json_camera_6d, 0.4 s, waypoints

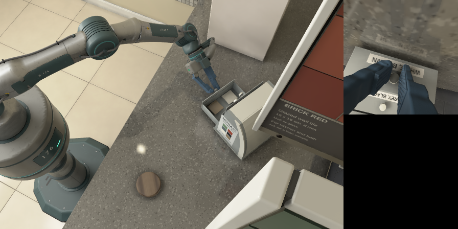R 180 -107 1299, 51 83 22, 79 -56 24, 15. Camera 1186, -2 -41 -91
{"arm": {"position": [0.180, -0.107, 1.299], "rotation": [-0.323, -0.055, 0.945, 0.795, -0.558, 0.239], "gripper": 0.015}}

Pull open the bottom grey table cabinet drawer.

{"arm": {"position": [0.176, -0.113, 1.301], "rotation": [-0.321, -0.058, 0.945, 0.798, -0.554, 0.237], "gripper": 0.030}}
